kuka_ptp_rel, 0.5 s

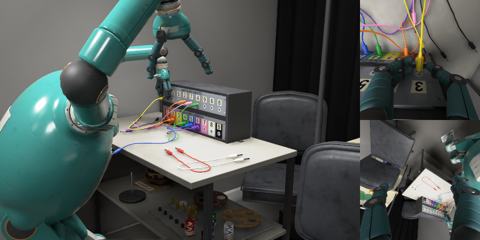R joints 108 128 -29 103 139 -115 -116, 280 -402 392, 25 25 -94, -83 55 -7, 126, tips 0 -75 146, 12 74 147, -12 74 147. L joints 129 100 -99 71 105 -91 -74, 511 570 154, 5 2 -100, -32 95 1, 24, tips 0 21 145, 12 -20 146, -12 -21 147. Torso joints 366. Base. Camera -17 -1315 490, 30 92 -23, 95 -31 0

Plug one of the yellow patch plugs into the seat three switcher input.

R: PTP_REL {A1 -0.03, A2 -0.05, A3 0.00, A4 -0.02, A5 -0.04, A6 0.01, A7 0.00}
L: PTP_REL {A1 -0.03, A2 1.33, A3 0.39, A4 2.27, A5 0.06, A6 -0.66, A7 -1.18}
L: GRIP(25.1)
